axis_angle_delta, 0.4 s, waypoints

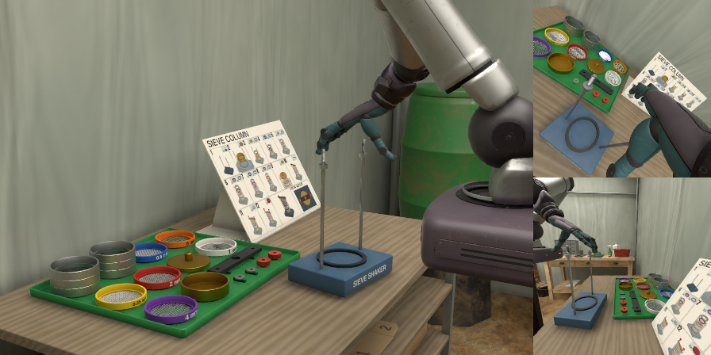R 406 -228 272, 0 0 -100, 100 0 0, 96, tips 13 -35 108, 21 128 109, 4 129 110, -13 128 107, -30 122 87. Base. Camera -113 1058 551, 48 -84 -23, -87 -50 0

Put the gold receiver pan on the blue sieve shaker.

position: 2.3 4.2 0.8; rotation: 0.00 0.03 1.00 2.5; thumb: 0.2 1.4 0.9; index: 0.0 -1.5 1.1; middle: 0.0 -1.5 1.1; ring: 0.0 -1.4 1.1; little: 0.2 -1.2 1.1
base: 0.0 0.0 0.0
